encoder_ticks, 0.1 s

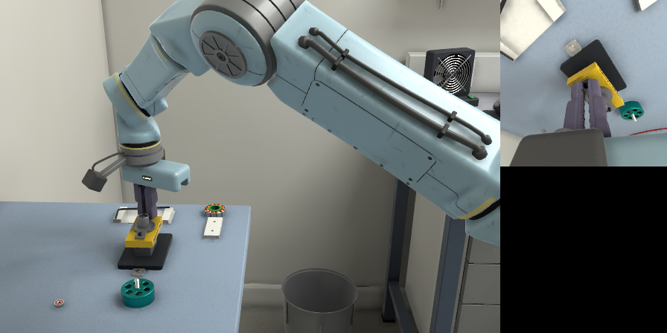R joints 16 56 -34 75 14 69 39, 581 -344 64, 0 0 -100, -92 40 0, 5. Torso joints 534. Base. Camera 360 487 502, 6 -92 -40, -100 -6 -1
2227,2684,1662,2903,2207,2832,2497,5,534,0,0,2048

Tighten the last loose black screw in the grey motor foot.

2186,2712,1572,2902,2279,2871,2772,0,535,0,0,2048
